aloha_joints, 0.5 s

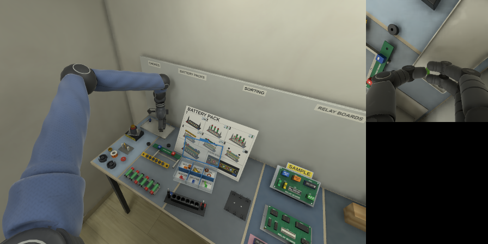R joints 104 27 111 74 72 27 -146, 555 -891 47, -11 12 -99, 71 -69 -17, 0, tips 0 -12 158, 15 9 159, -15 9 159. Torso joints 660. Base. Camera -146 -382 845, 53 -54 -65, -71 -70 1
[1.823, 0.467, 1.939, 1.299, 1.257, 0.475, -2.556, 0.00, 0.000, -0.012, 0.158, 0.015, 0.009, 0.159, -0.015, 0.009, 0.159, 0.660, 0.000, 0.000, 0.000]

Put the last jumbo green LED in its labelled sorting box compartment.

[1.823, 0.465, 1.937, 1.303, 1.258, 0.473, -2.559, 0.00, 0.000, -0.011, 0.158, 0.015, 0.008, 0.159, -0.015, 0.008, 0.159, 0.660, 0.000, 0.000, 0.000]
